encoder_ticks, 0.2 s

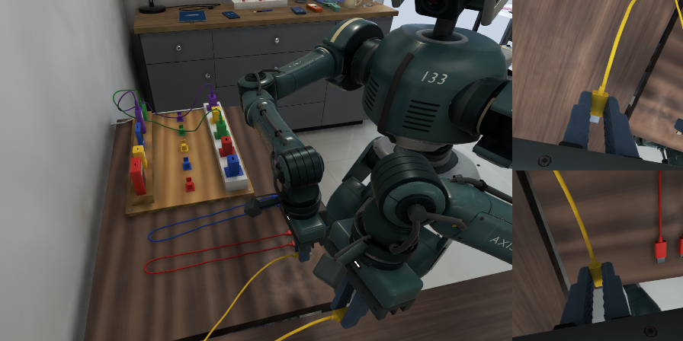R joints 84 -1 -85 72 89 -90 -89, 453 88 81, -8 7 -99, -32 -95 -4, 11. L joints 82 45 -63 91 79 -104 -150, 531 255 187, 16 -2 -99, -20 -98 -1, 15. Torso joints 291. Base. Camera 763 382 614, -44 -65 -62, -83 56 0
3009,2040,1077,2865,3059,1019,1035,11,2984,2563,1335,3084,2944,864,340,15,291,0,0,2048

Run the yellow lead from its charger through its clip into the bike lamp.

3069,2087,1097,2940,3055,988,1010,0,3046,2564,1305,3107,2969,862,431,0,291,0,0,2048
